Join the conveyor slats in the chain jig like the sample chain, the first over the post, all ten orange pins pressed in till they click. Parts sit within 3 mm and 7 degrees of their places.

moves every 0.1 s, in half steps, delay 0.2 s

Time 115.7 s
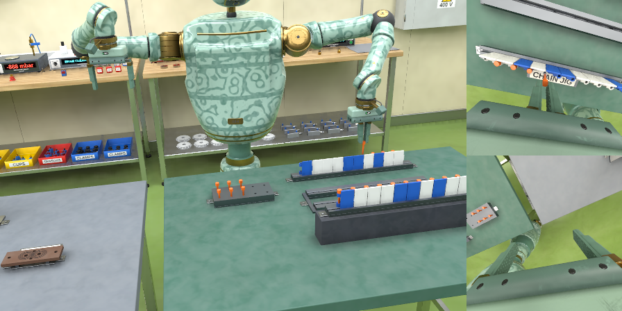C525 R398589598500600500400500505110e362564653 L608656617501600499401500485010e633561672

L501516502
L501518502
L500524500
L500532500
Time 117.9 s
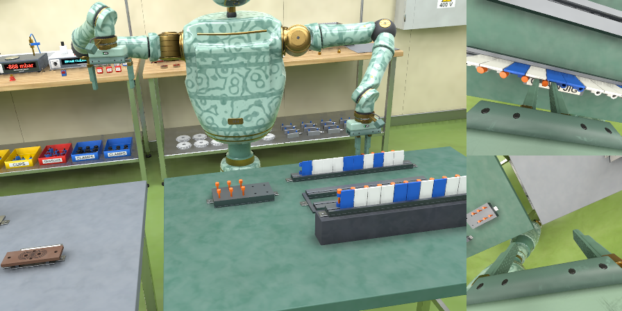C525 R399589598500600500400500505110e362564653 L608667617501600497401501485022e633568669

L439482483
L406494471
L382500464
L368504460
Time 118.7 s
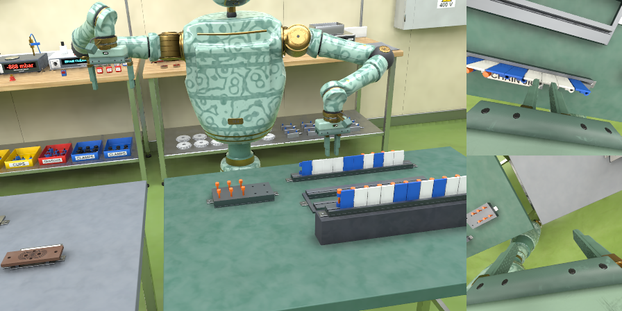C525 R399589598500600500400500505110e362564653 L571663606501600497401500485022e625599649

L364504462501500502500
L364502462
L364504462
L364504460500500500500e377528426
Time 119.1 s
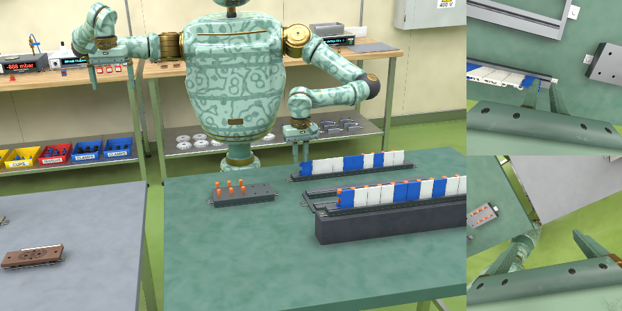C525 R398589598500600500400500505110e362564653 L539664596500600498401500484022e604613628

L366504461e374520440
L369502464e376512452
L381502467e384506464
L409504474
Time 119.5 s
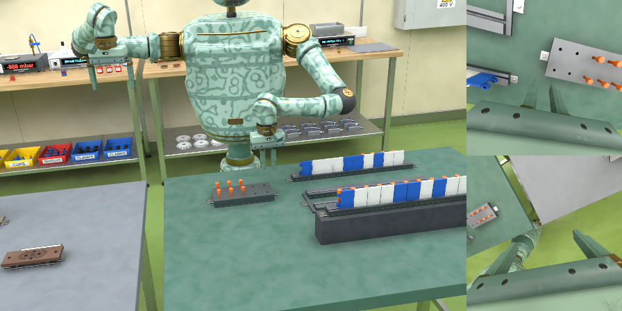C525 R398590598500600500400500505110e362564653 L514665589501600499401501484022e578617614

L441504482
L472502493
hold
hold
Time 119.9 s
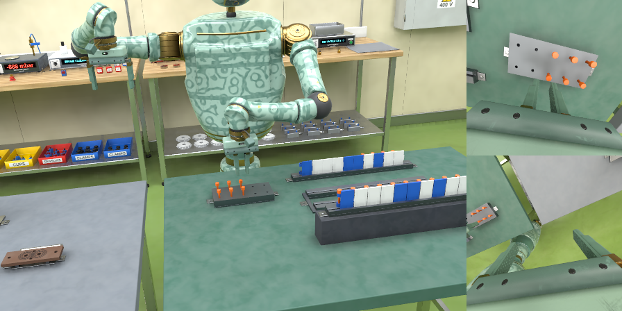C525 R398590598500600500400500505110e362564653 L497666584501600499401501484022e563617610

L502500499
L500502500
L500512500
L500524500
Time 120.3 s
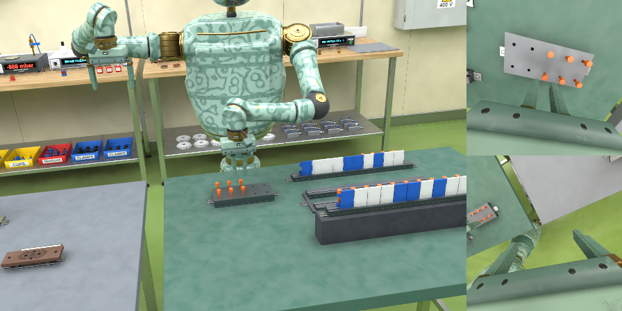C525 R398590598500600500400500505110e362564653 L497666584500600499401500484022e564617610

L502528499
L501526502
L501516502
L500506500501500502478
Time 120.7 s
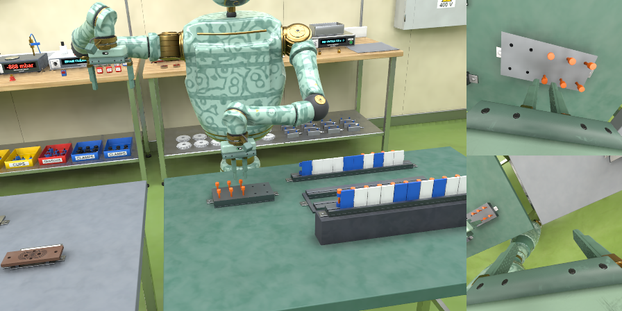C525 R398590598500600500400500505110e362564653 L497671584500600499401500484022e563620612

L500502500
L501500502500500500500
L501500502
L500498500
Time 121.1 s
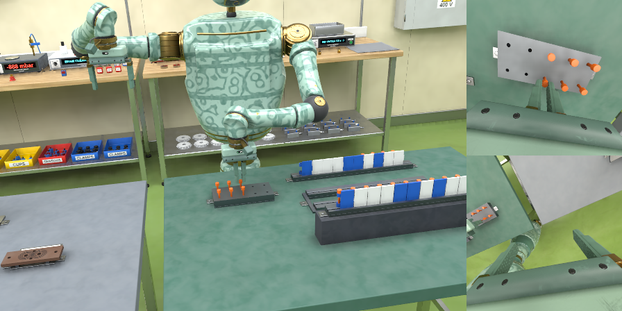C525 R398589598500600500400500505110e362564653 L497672584499600499401499484011e563621613

L500482500
L501462502
L503434501
L507418502
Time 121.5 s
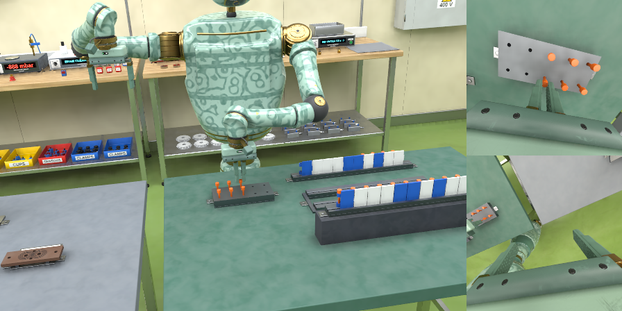C525 R398590598500600500400500505110e362564653 L497670584500600499401499484010e564619611

L528428507e529460480
L555450517e553474495
L587474527e587486513
L612490536e608492531
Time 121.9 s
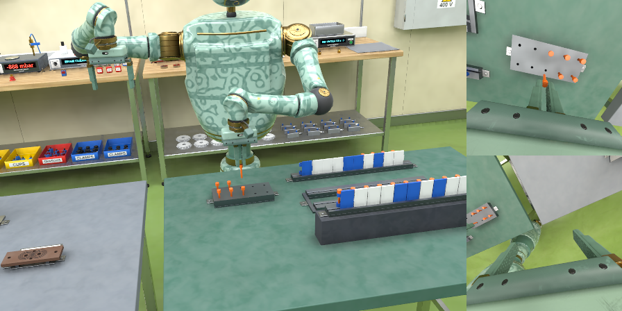C525 R398590598501600500400501505110e362564653 L502654585499600499401499484010e571611607

L626498540e618494548
L628500541e618490561
L631500542e618486574
L631502542e611480585
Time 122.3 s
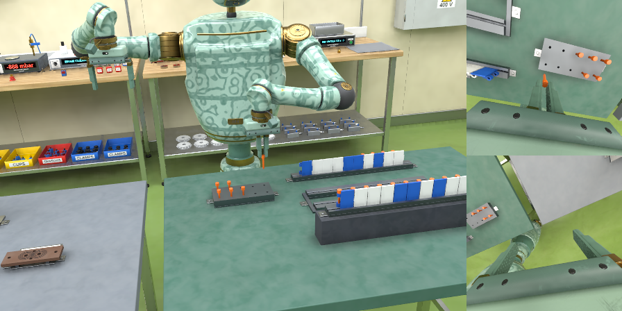C525 R398589598501600500400501505110e362564653 L527653593499600498401499484010e594609617

L631502542e606470595
L628500541e598458602
L628500541
L629500543
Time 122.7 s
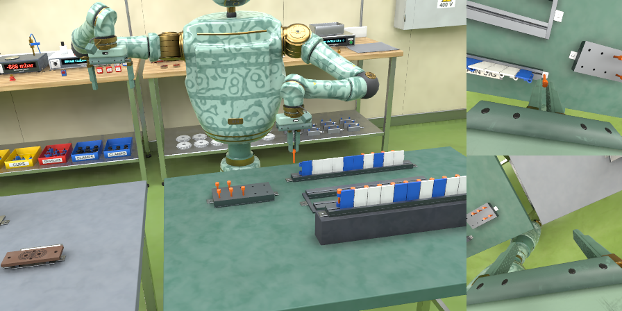C525 R398589598501600500400501505110e362564653 L553653601499600498401499485010e617604636

L629500543502500499500
L627500539
L618500536
L607502533
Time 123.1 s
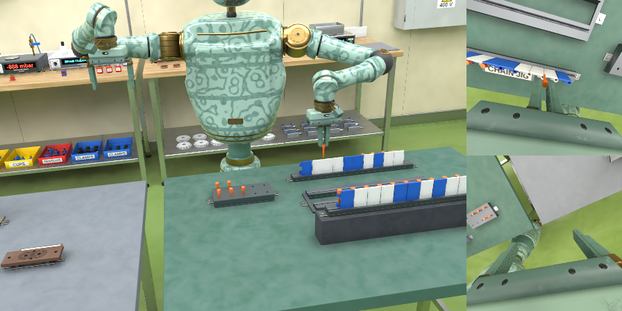C525 R399589598500600500400501505110e362564653 L580653610500600499401500485010e632583659

L577510522
L548516511
L525514504
hold
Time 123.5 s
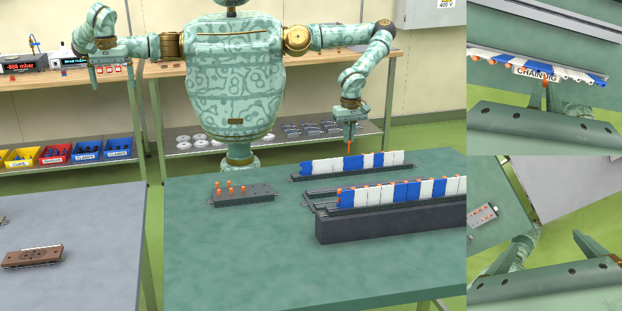C525 R398589598500600500400500505110e362564653 L597655615500600499401500485010e633567669

hold
hold
L498506501496500501500
L498512501495500504500
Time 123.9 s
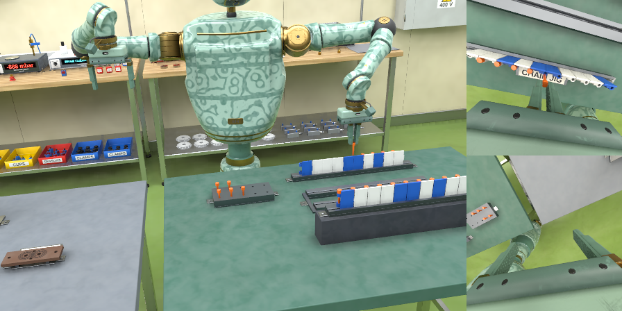C525 R398589598500600500400500505110e362564653 L598656615500600499401500485010e633567669

L498516501
L500518500499500503500
L500524500
L500530500
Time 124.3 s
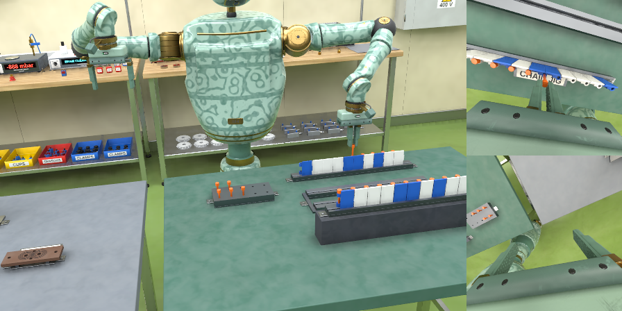C525 R398589598500600500400500505110e362564653 L598660615498600497401498485010e633567669

L500534500
L501536502
L501540502
L501546502
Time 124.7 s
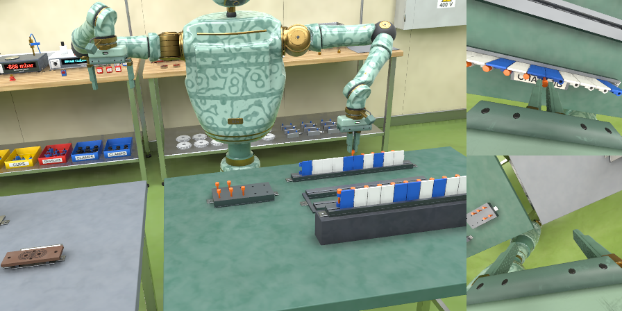C525 R398589598500600500400501505110e362564653 L598664615498600496401498485010e634571667

L501540502
L501528502
L501514502
L501502502
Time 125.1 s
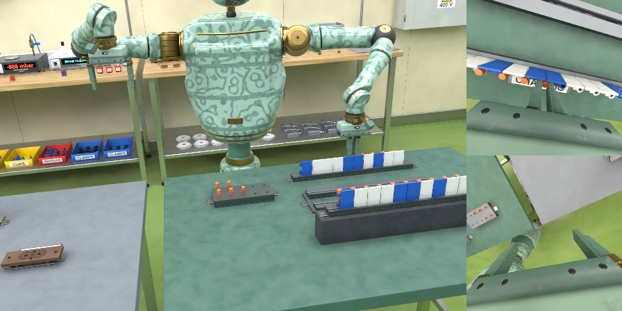C525 R398590598501600500400501505110e362564653 L598668615499600495401498485010e633574666

L501498502
L501498502500500500512
hold
hold
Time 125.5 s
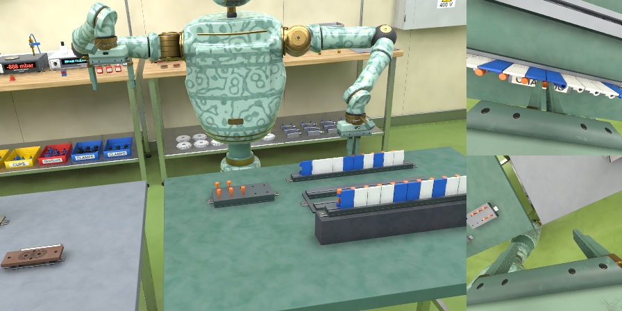C525 R399590598500600500400500505110e362564653 L598668615498600496401498485022e633573667

hold
hold
hold
hold
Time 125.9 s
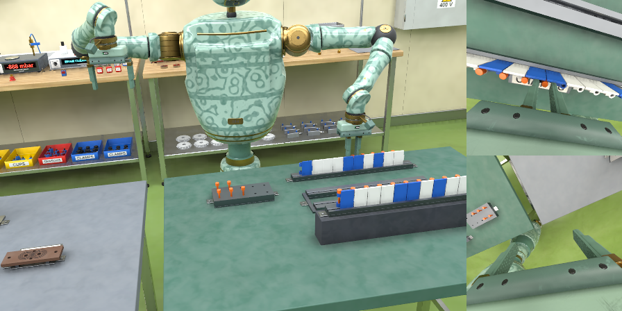C525 R398589598500600500400500505110e362564653 L598668615498600496401498485022e633573667

L498482501
L495466498
L475466488
L448480478
L418494465502500499500
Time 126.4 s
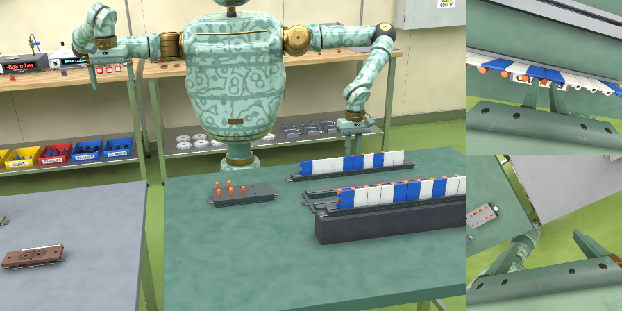C525 R399589598500600500400500505110e362564653 L598664614498600496401498485022e634572667

L395502453
L381504448e458620415
L376502445
L376502447499500498500
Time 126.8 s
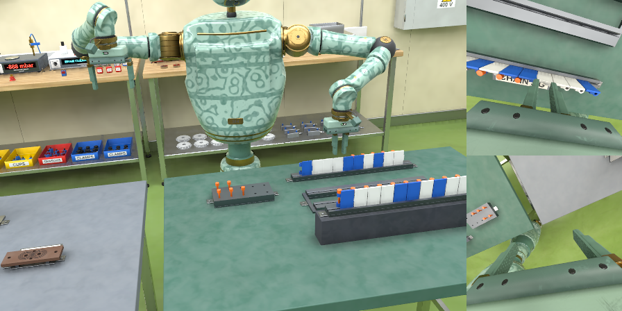C525 R399589598500600500400500505110e362564653 L576663605498600497401498485022e629593654

L378504447
L376504447
L376504447502500499500
L377502449
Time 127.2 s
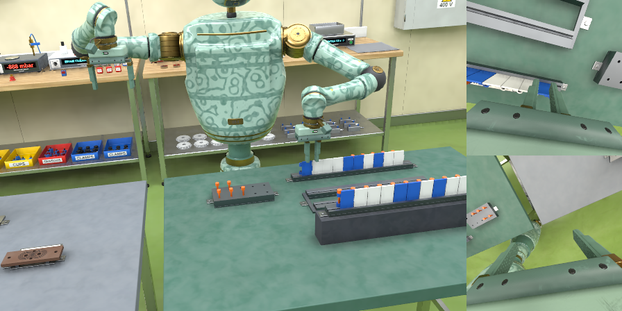C525 R398589598500600500400500505110e362564653 L550664593499600498401499484022e611610633

L376502447
L376504447e381520437
L376504447500500500500e376514447
L384502451e380506457
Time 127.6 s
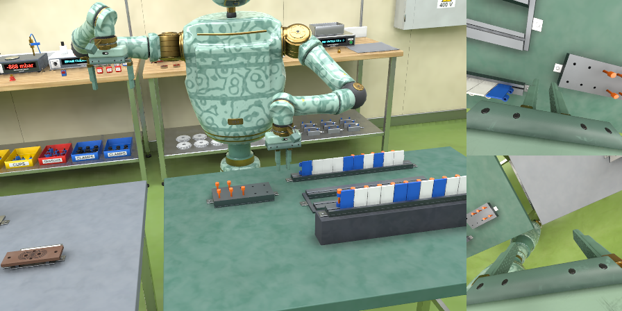C525 R398590598500600500400500505110e362564653 L527664583500600499401500484022e587615616

L394502456
L421504466
L448502478
L476502491
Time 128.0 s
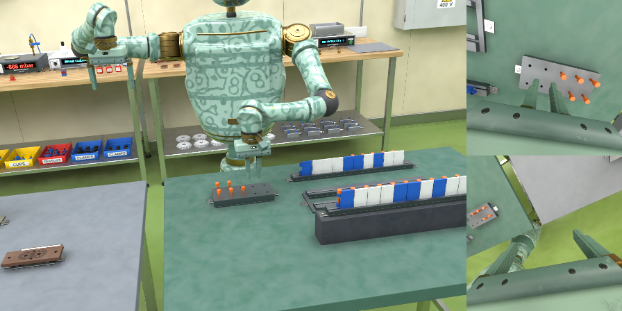C525 R398590598500600500400500505110e362564653 L503665573500600500401500484022e564615608

hold
hold
hold
hold
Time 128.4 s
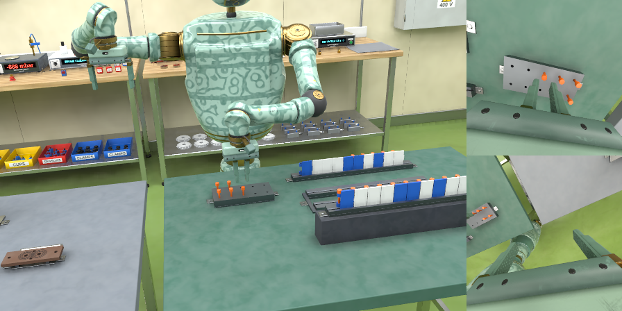C525 R398590598500600500400500505110e362564653 L498665571500600500401500484022e561614608

hold
hold
L503500501
hold
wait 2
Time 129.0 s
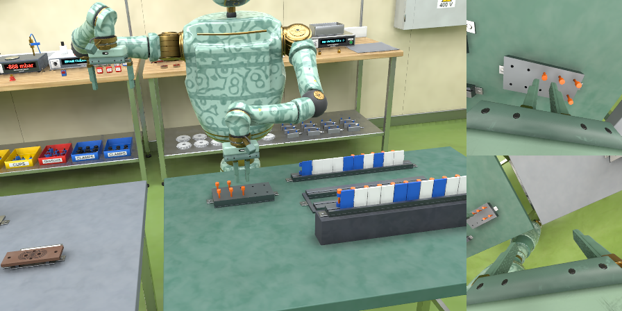C525 R398590598500600500400500505110e362564653 L499666571499600499401499484022e561615608

L500512500
L500524500
L501528502
L501524502
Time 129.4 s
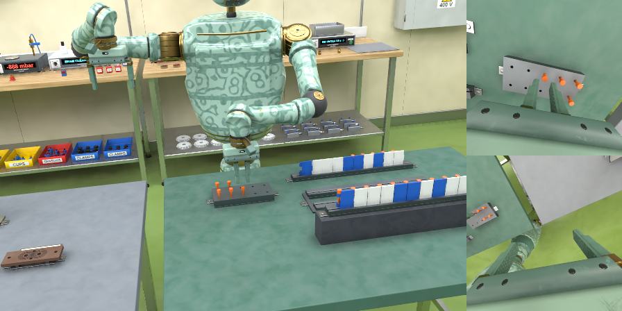C525 R398590598500600500400500505110e362564653 L499669571500600500401500484022e561616609

L500516500
L500508500500500500478
hold
hold
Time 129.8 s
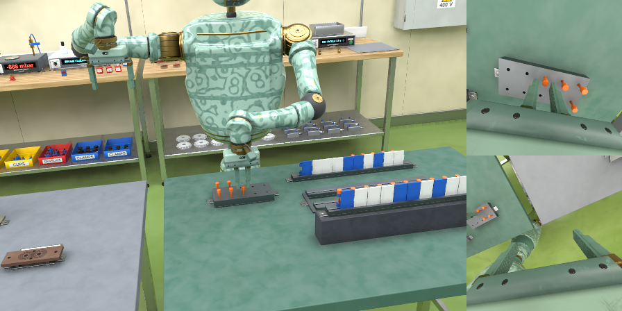C525 R398590598500600500400500505110e362564653 L499672571500600500401500484011e560617610

hold
L501498502
L501480502
L500458500
L503430501
L510416503
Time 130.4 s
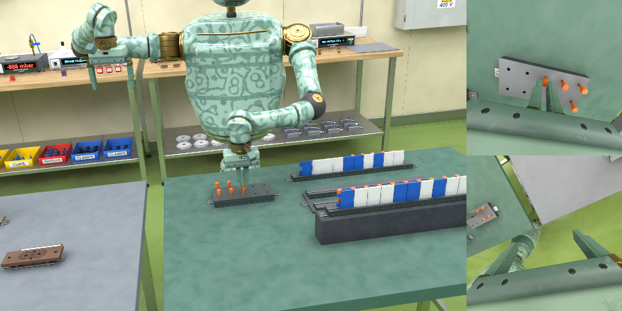C525 R398590598500600500400500505110e362564653 L499668571499600499401499484010e561616609

L533430516499500498500
L563454531
L596478545e599496523
L616492555
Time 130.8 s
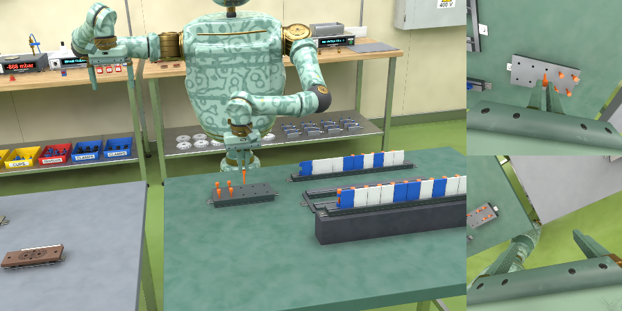C525 R398590598501600500400501505110e362564653 L505654575500600498401500484010e570608606

L627500562
L629502564
L629502564504502499500e620490579
L629502564e614484592
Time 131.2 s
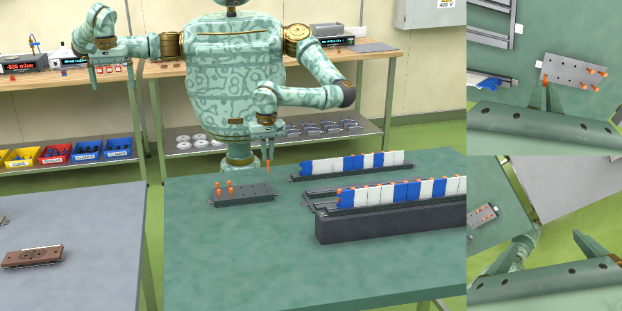C525 R398590598501600500400501505110e362564653 L530653587500600498401499484010e596607617

L629502564e609470602
L628500564e603452611
L629500564
L627500562
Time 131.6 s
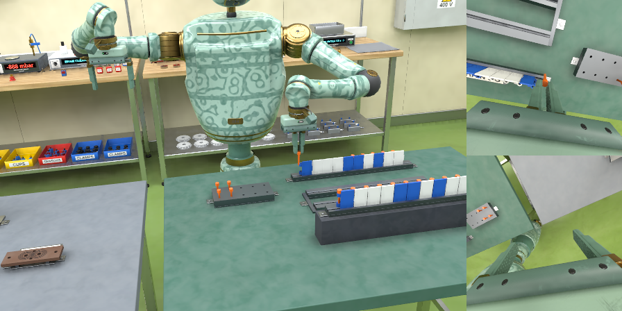C525 R398589598501600500400501505110e362564653 L557653599500600498401500485010e619601638

L621500558502498499500
L609502552
L582510535500500500500
L553518518
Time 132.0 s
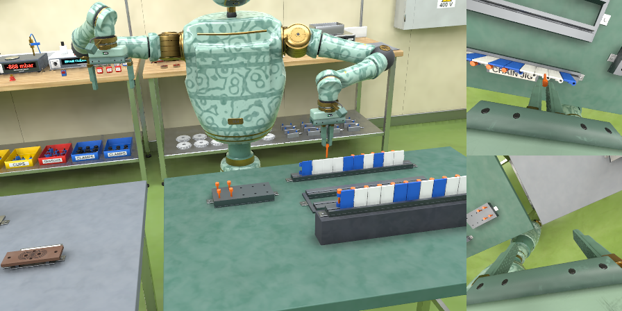C525 R399589598500600500400500505110e362564653 L580653610500600499401500485010e632581661

L525514506
hold
hold
hold
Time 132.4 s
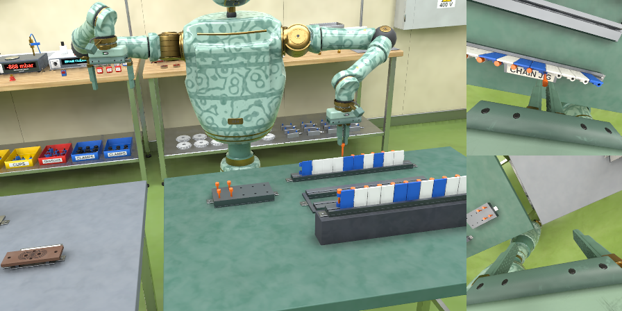C525 R398590598500600500400500505110e362564653 L589656614500600499401500485010e633574665

hold
hold
L497500499
hold
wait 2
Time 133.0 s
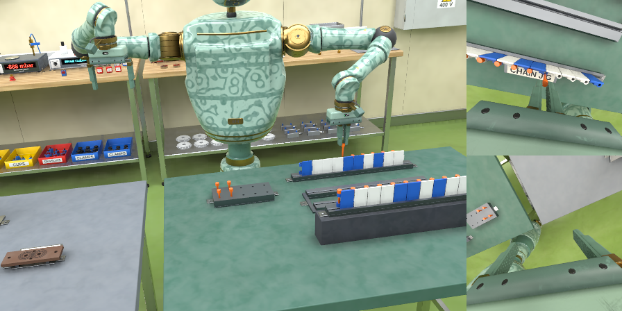C525 R398589598500600500400500505110e362564653 L589656614500600499401500485010e633575665

L500504500
L498510501
L498516501
L501520502
L501524502
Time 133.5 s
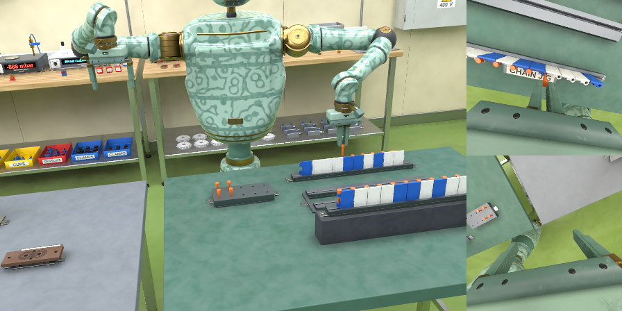C525 R398589598500600500400500505110e362564653 L589658614500600499401500485010e633576664

L500530500
L500534500
L501536502
L501538502
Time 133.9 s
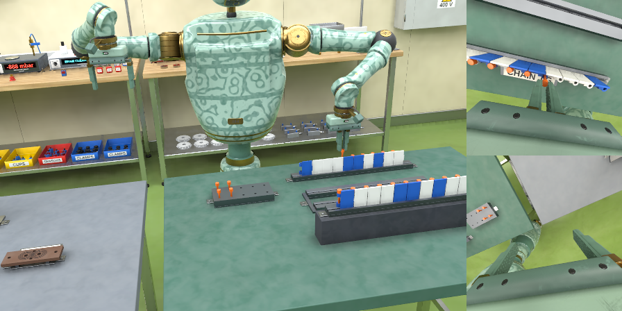C525 R398589598500600500400500505110e362564653 L589663614500600499401500485010e633579663

L501546502
L503540501
L501528502
L501514504
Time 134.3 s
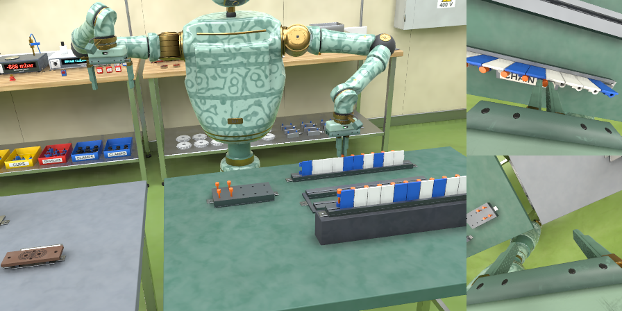C525 R398590598500600500400501505110e362564653 L589668613501600498401500485010e632582662

L501502502
L503498501
L501498502502500499512
hold
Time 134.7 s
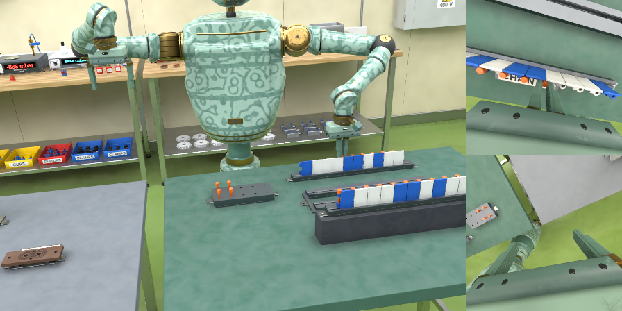C525 R399590598500600500400500505110e362564653 L589668613500600499401500485010e633582663

hold
hold
hold
hold
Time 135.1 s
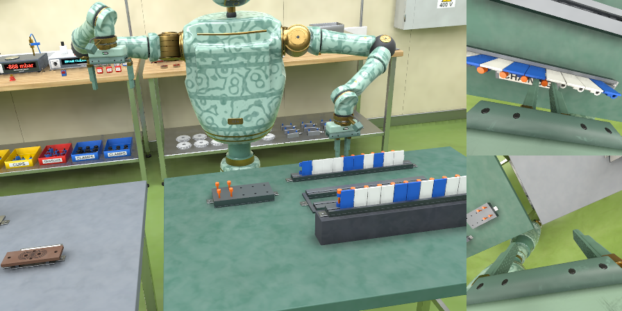C525 R398589598500600500400500505110e362564653 L589668614501600499401501485022e632582662

hold
hold
L500482500
L496466499
L475468494
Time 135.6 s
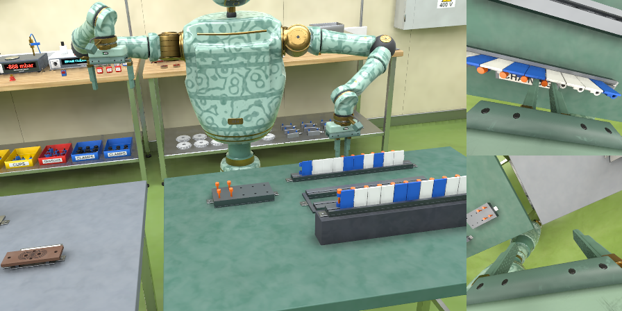C525 R399589598500600500400500505110e362564653 L589667614501600499401501485022e633581663

L450480483
L417494473
L392502467
L380504463
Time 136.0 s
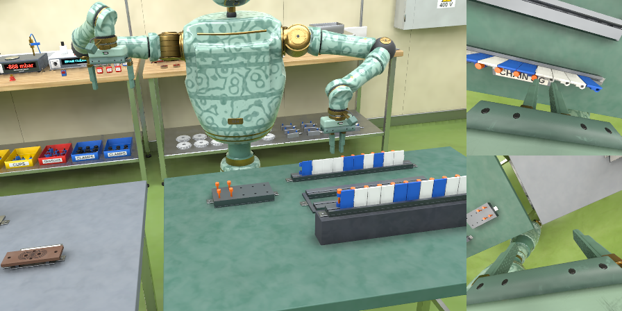C525 R398589598500600500400500505110e362564653 L579662611501600499401500485022e630589657

L373502461498500501500
L373502461
L374504460
L373504461
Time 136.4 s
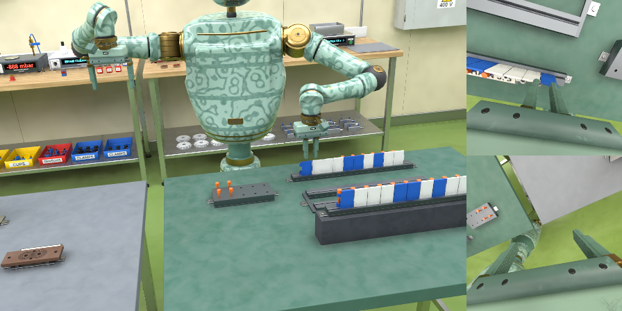C525 R398589598500600500400500505110e362564653 L549663601500600499401500485022e616608638

L373504461
L373504463
L373504463
L371504464
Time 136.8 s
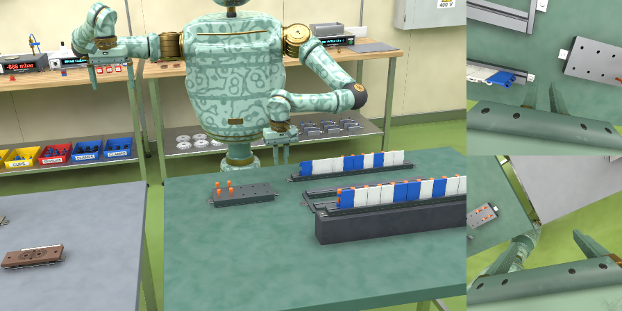C525 R398590598500600500400500505110e362564653 L526664594500600499401500485022e593616620

L375504462e377510462
L382502464e382508475
L392502469e390502482
L418502475
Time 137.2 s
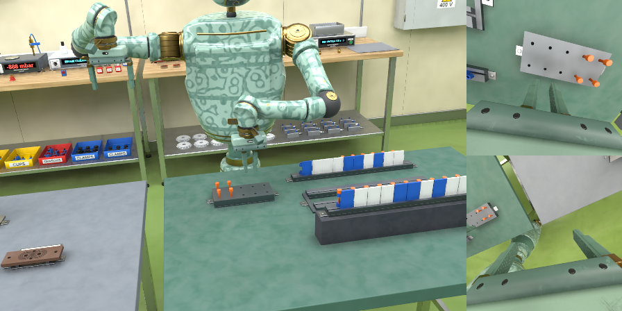C525 R398590598500600500400500505110e362564653 L497665585501600500401501484022e567617611

L448504484
L476502491
L493500498
hold
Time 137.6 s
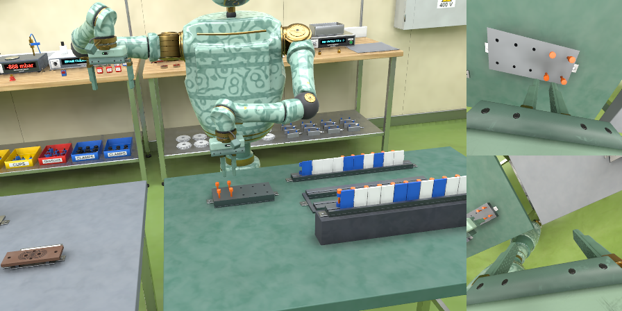C525 R398590598500600500400500505110e362564653 L487666582500600500401500485022e554616609

hold
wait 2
L503500501
hold
L503500501
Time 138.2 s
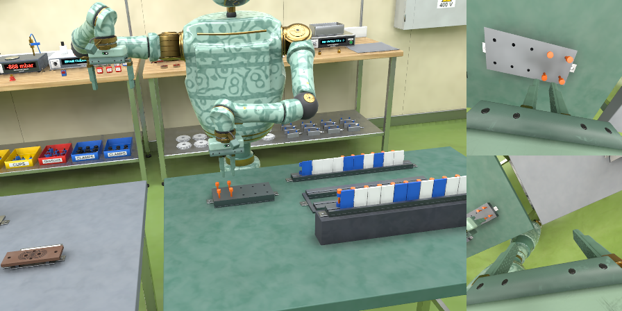C525 R398590598500600500400500505110e362564653 L487666582500600499401500485022e554617609

hold
hold
hold
L500512500
L500524500
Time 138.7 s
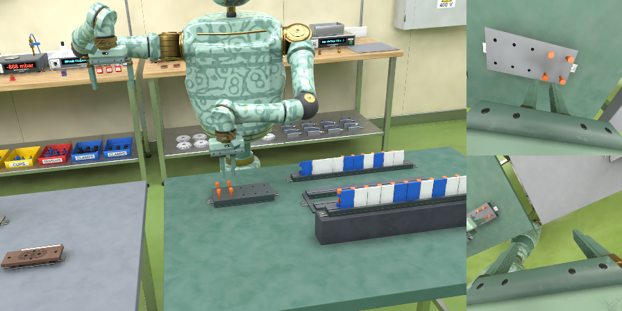C525 R398590598500600500400500505110e362564653 L487666582500600499401500485022e554617609

L500530500
L501526502
L501516502
L500508500498500501478
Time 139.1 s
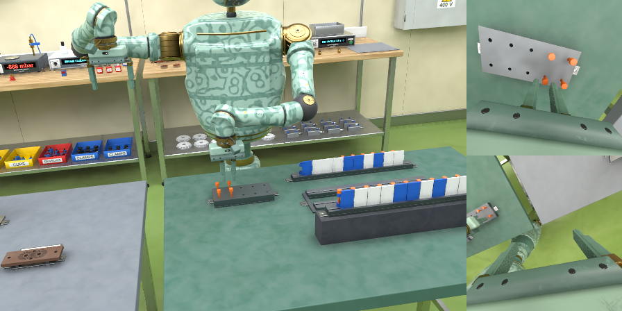C525 R398590598500600500400500505110e362564653 L487671582500600500401500484022e554619611

hold
hold
hold
L501496502
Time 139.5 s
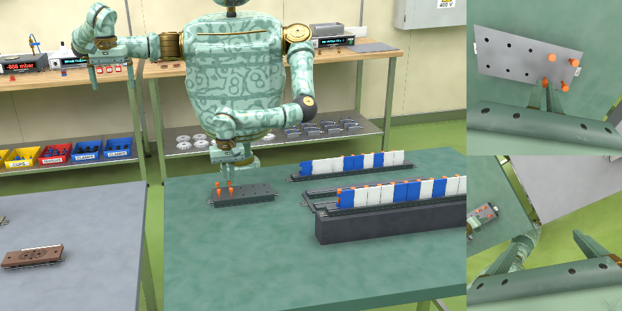C525 R398590598500600500400500505110e362564653 L487672582500600499401499484010e554620611

L501480502
L500460500
L503432501
L508416504
L531428511
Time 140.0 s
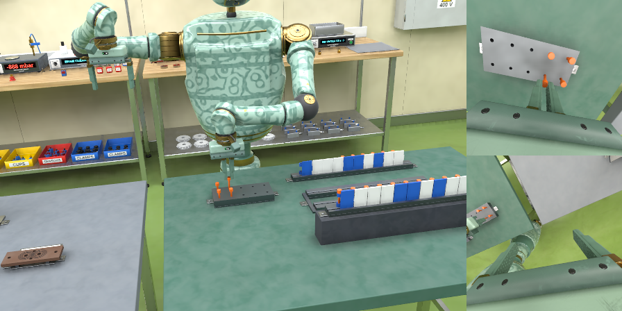C525 R398590598500600500400500505110e362564653 L487664582499600498401499485010e555616609

L561452519e563478491
L595478531e594494508
L620492541e618498523
L632500546e627498537
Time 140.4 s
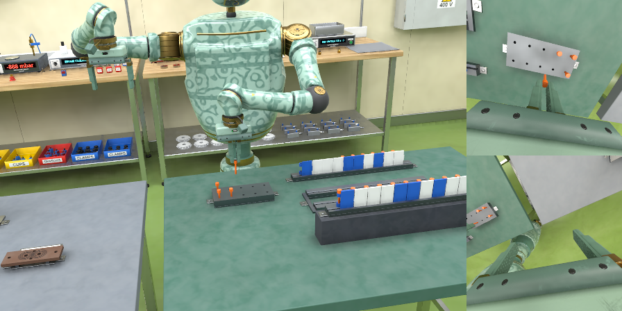C525 R398590598501600500400501505110e362564653 L502653587499600498401499485010e568611607

L634500545503500497500e627494550
L632500546e623490562
L632500546e621484577
L634500545e620478590
